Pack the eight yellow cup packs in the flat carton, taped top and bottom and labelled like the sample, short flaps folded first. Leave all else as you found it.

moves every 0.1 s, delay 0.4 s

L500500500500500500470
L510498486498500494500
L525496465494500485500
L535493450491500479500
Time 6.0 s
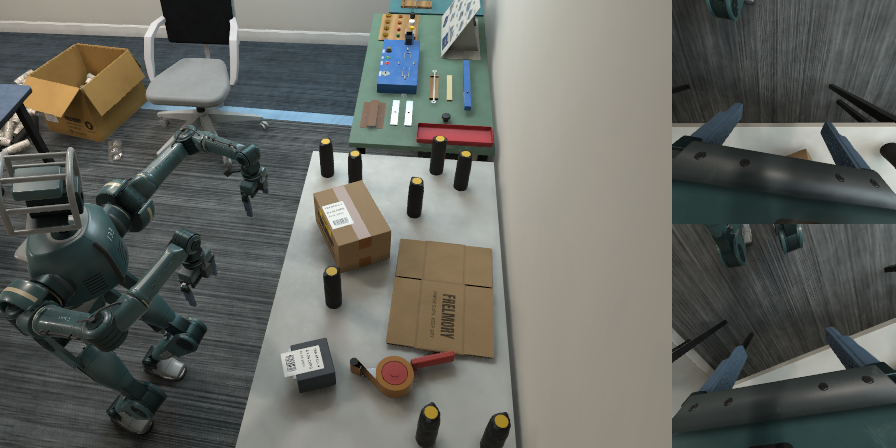C548 R390832491500600500537500593110e348789430 L421841587500600500538500593110e361801631

L538492446490500477500
L538491445491501478500e517485484
L538491445492501481500e519481480
L537491446493500484500e523480474
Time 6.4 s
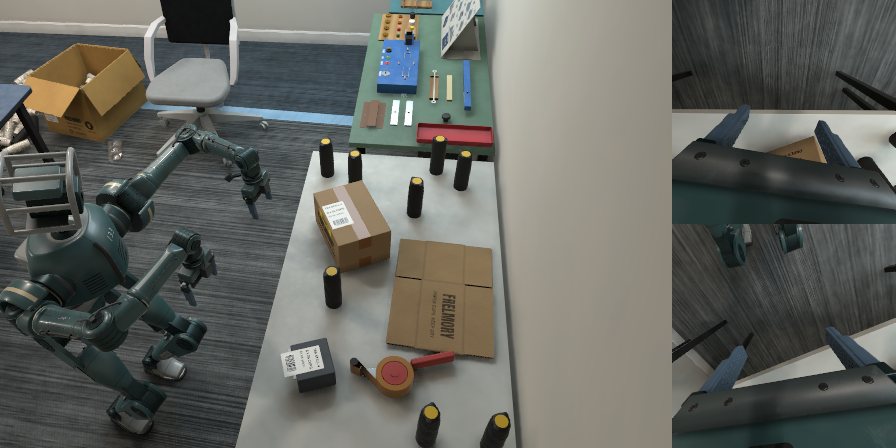C548 R390832491500600500537500593110e348789430 L427840578513599495538500593087e363800629

L536492447494500488500e525479468
L534492446496500492500
L533493447498500496500
L533493447499500498500
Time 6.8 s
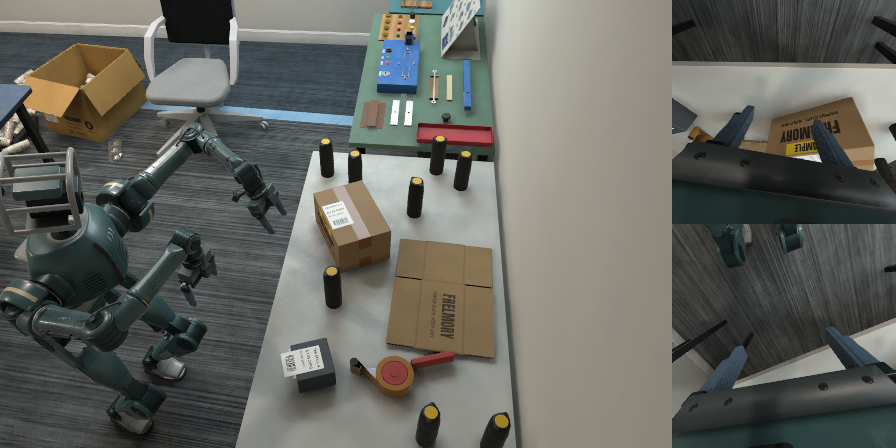C548 R390833491500600500537500593110e348789430 L443837556540590484538500592080e370793623

L534494447
L533494447
L533494448e520498438
L524495461
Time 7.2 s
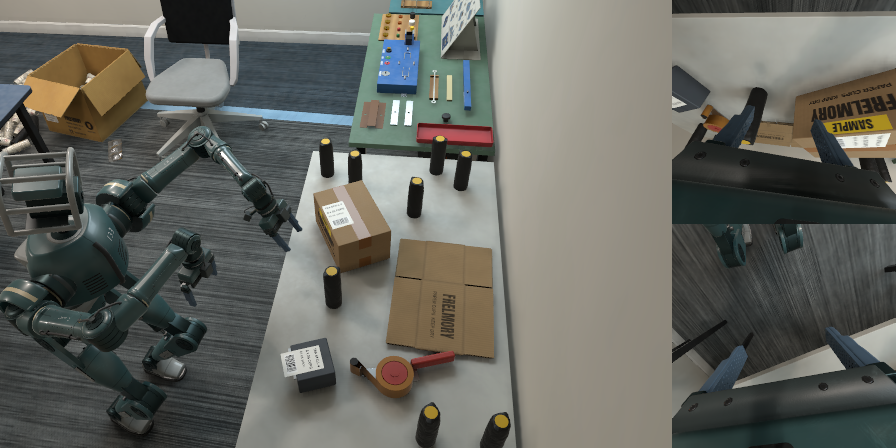C548 R390832491500600500537500593110e348789430 L457834534548585480538500592080e382785607

L512497480
hold
hold
L501503500499500499497
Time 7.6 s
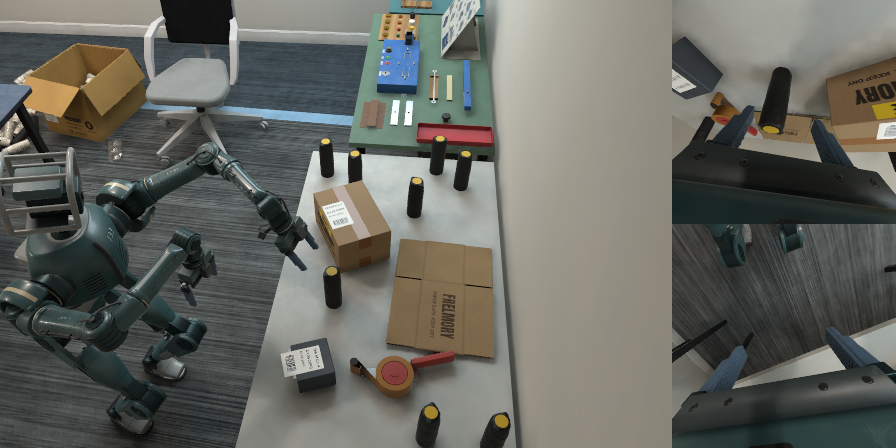C548 R390832491500600500537500593110e348789430 L470831513549585480538500592080e392783583

L508518498497500493500
L515535496495500487497
L518544495494499484500
L518542494493499484497e505517500
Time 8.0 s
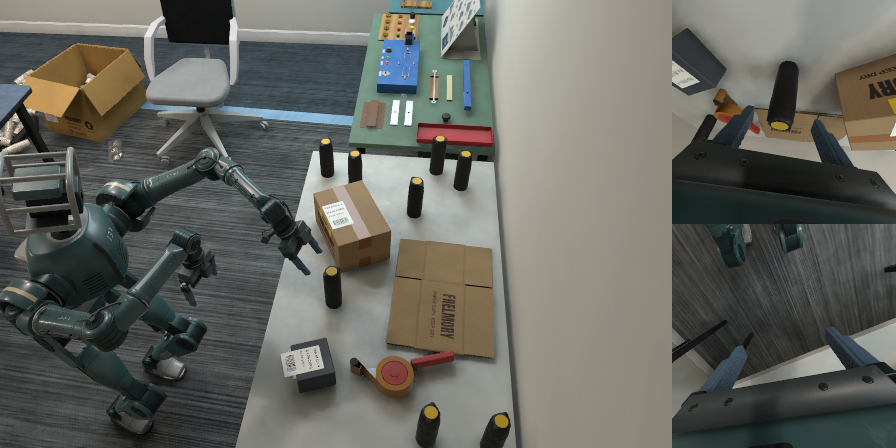C548 R390833491500600500537500593110e348789430 L472831511549585480538500592080e393784577

L518534492495500488500
L518527491497501493500
L519521492498500496500
L518518493499500497500
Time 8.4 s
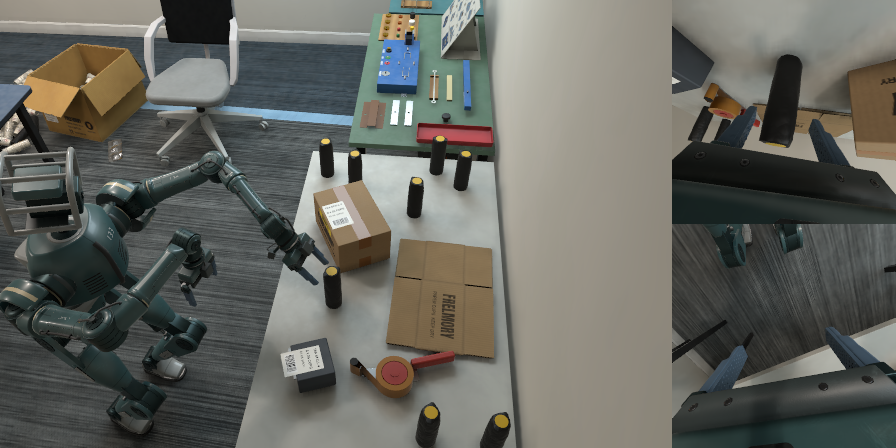C548 R390833491500600500537500593110e348789430 L478845509563573475537500593071e395789579

L512511495
hold
hold
L500499501500500500497
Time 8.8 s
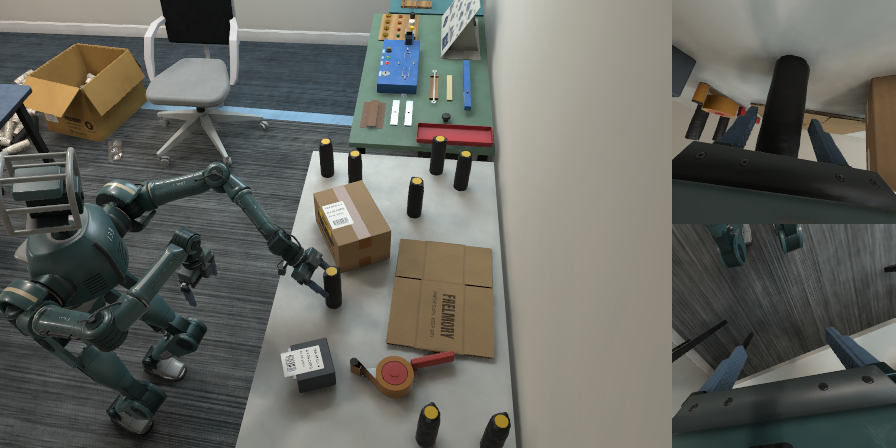C548 R390832491500600500537500593110e348789430 L485856506570565471538500593071e397796574

hold
L500500500500500500497
hold
L500500500500500500497
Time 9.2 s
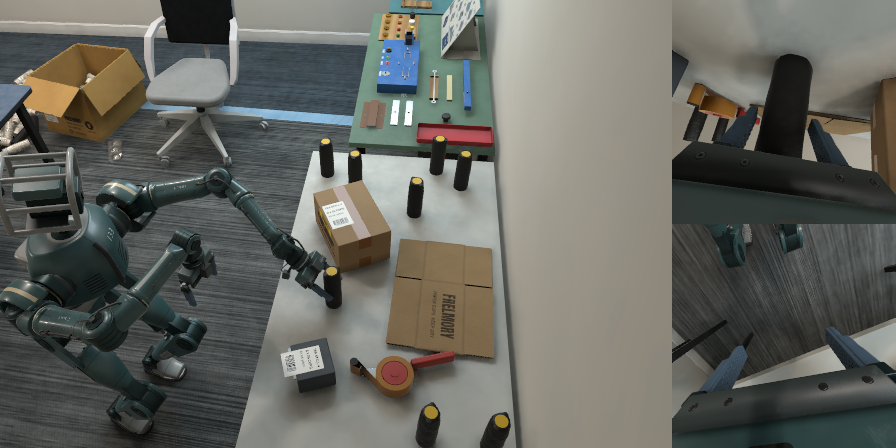C548 R390832491500600500537500593110e348789430 L487858505571565471538500593070e398799572

hold
L500500500500500500497
hold
L500500500500500500497
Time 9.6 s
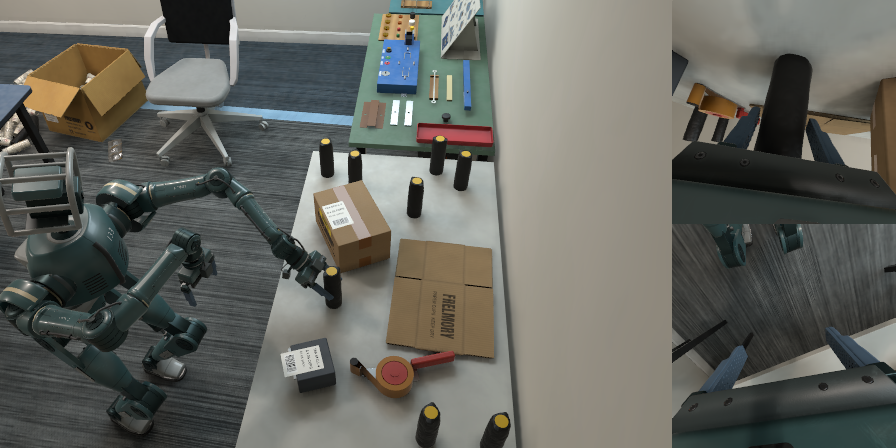C548 R390832491500600500537500593110e348789430 L488858505571565471538500592062e398799572

hold
L500500500500500500497
hold
L500500500500500500497
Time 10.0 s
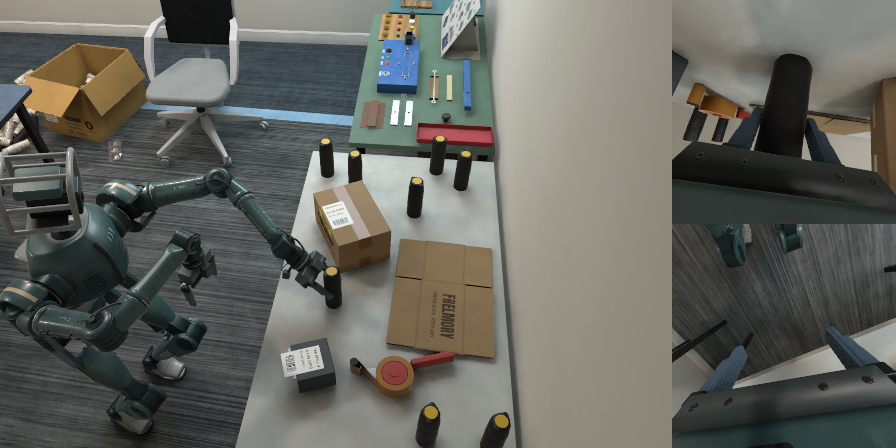C548 R390832491500600500537500593110e348789430 L488858505571565471538500592056e398799572

hold
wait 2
L500486500500500500497
L498473503500499500500
L490471516500497500500
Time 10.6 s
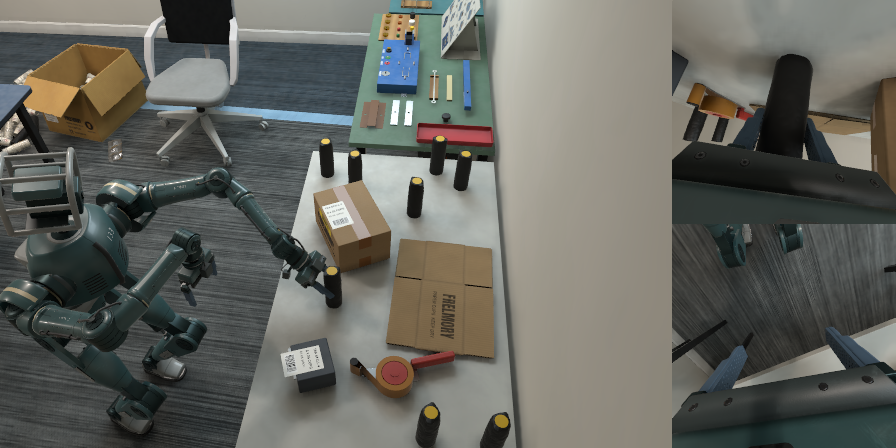C548 R390832491500600500537500593110e348789430 L488858505571565471538500592052e398799572

L480482532500495501500
L474490545500494500500
L471495550500493500500
L469498552500492500500
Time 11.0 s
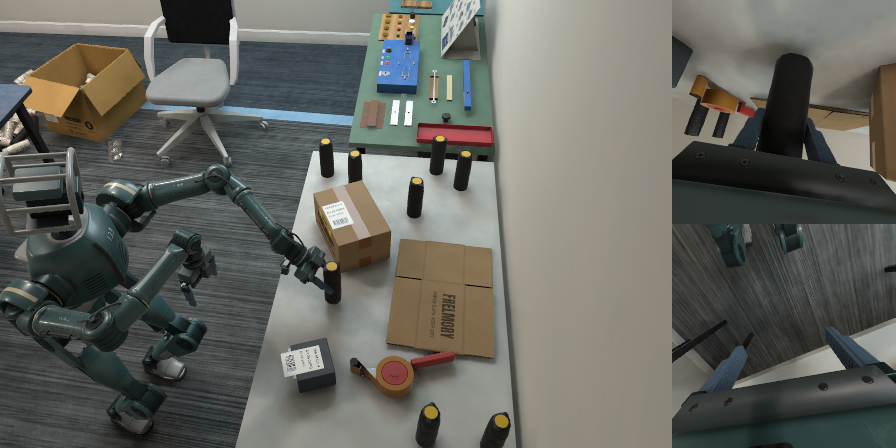C548 R390832491500600500537500593110e348789430 L487851506571565472537500593051e398797573

L469499552500492500500
L469499552500492500500
L471502548500493500500e474516545
L481516531500495500500e485519527
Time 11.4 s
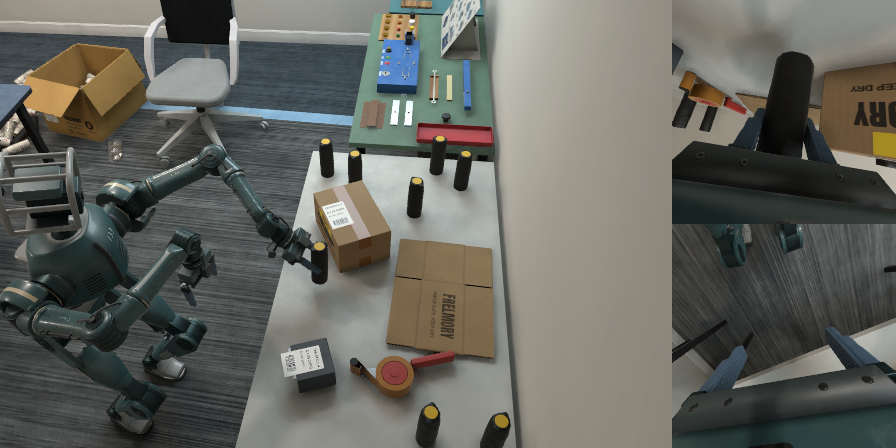C548 R390832491500600500537500593110e348789430 L476847524573565478529500596051e392792591

L493530513
L499530501
L500519500
L500508500
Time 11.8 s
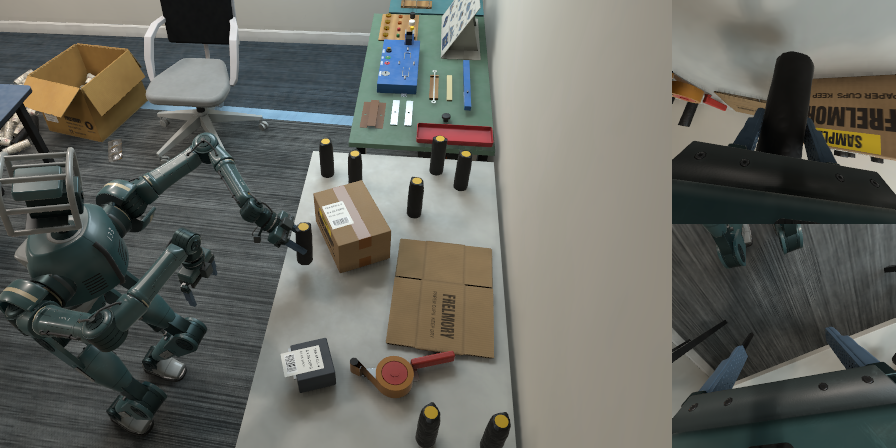C548 R390833491500600500537500593110e348789430 L463847544575564486519500598051e382795611

hold
hold
hold
L500500500500500500534
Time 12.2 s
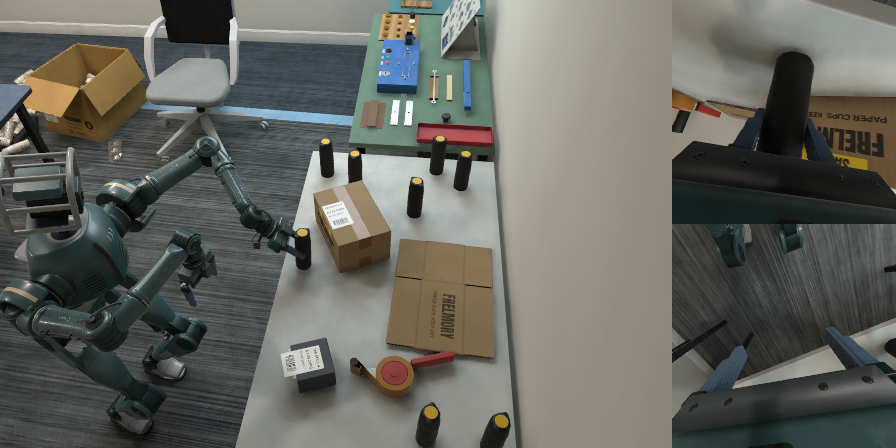C548 R390832491500600500537500593110e348789430 L463857545575565486518500598051e382800613

hold
hold
hold
hold
hold
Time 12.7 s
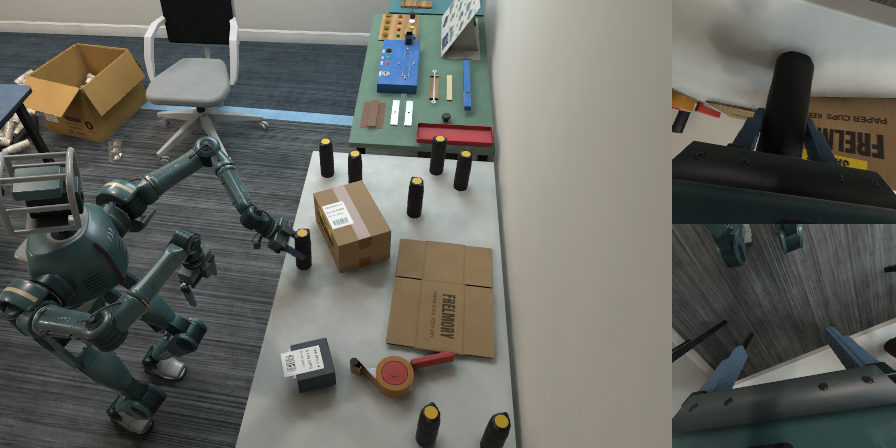C548 R390832491500600500537500593110e348789430 L463857545575564486518500598057e382801613

hold
hold
L495496501500500501500
L486488502500500502500
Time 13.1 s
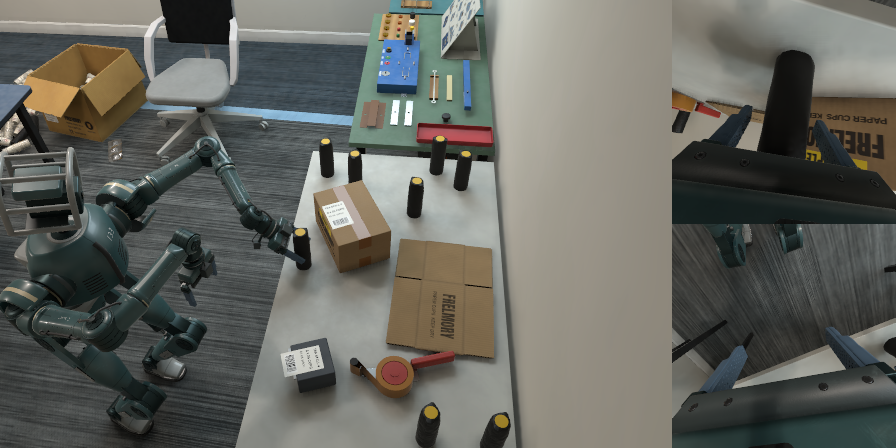C548 R390832491500600500537500593110e348789430 L463857545575564486518500598085e382801613

L479480503501500503500
L477476504501500505500
L480471504502500509500
L484465504503500513500e494482502
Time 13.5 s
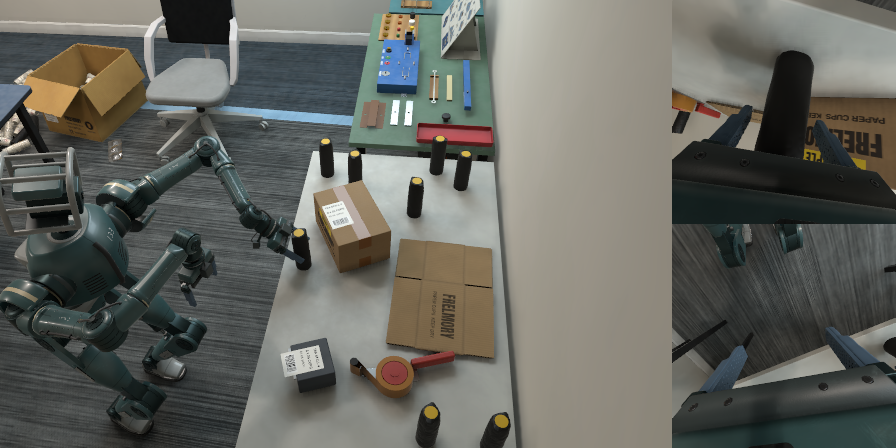C548 R390833491500600500537500593110e348789430 L461856545575565487518500598085e381801613

L485460503503500516500e498477495
L485459502503500517500
L488467501502501514500
L494483500
